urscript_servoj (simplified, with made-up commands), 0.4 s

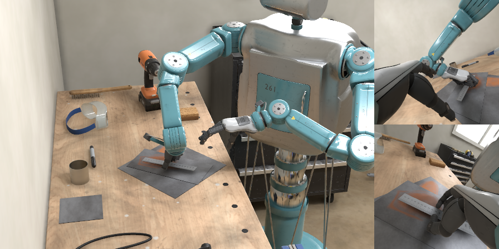R joints 91 17 -117 62 -73 103 41, 460 -246 888, 5 -34 -94, -99 -15 0, 11, tips 17 27 106, 18 63 108, 6 44 65. L joints 54 25 -73 126 7 -58 73, 418 -84 1010, 21 -54 -82, -80 39 -46, 96, tips 15 12 123, 21 -106 124, 4 -106 125. Torso joints 332. Camera 1736 732 1908, -72 -51 -47, -57 82 0
right: servoj([1.5812, 0.2944, -2.0355, 1.0744, -1.2785, 1.8053, 0.7171])
right: rq_move(225)
right: set_thumb([0.017, 0.027, 0.106])
right: set_index([0.018, 0.063, 0.108])
right: set_middle([0.006, 0.044, 0.065])
left: servoj([0.9428, 0.4360, -1.2814, 2.1912, 0.1268, -1.0166, 1.2670])
left: rq_move(0)
left: set_thumb([0.015, 0.012, 0.123])
left: set_index([0.021, -0.106, 0.124])
left: set_middle([0.004, -0.106, 0.125])
set_torso([0.332])

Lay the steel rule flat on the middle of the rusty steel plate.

right: servoj([1.5637, 0.2853, -2.0387, 1.0523, -1.2874, 1.7937, 0.7072])
right: rq_move(233)
right: set_thumb([0.017, 0.029, 0.105])
right: set_index([0.019, 0.060, 0.106])
right: set_middle([0.006, 0.044, 0.066])
left: servoj([0.9427, 0.4358, -1.2814, 2.1905, 0.1268, -1.0157, 1.2670])
left: rq_move(1)
